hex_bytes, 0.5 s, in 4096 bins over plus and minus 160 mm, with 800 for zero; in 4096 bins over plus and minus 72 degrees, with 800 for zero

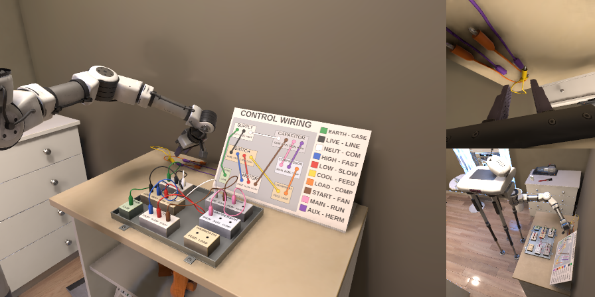R -164 495 1141, -49 73 47, -69 0 -72, 36. Base. Camera 560, 0 39 92, 100 -1 0

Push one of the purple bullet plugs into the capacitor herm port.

9478209877DF7D87D3AD4800800800
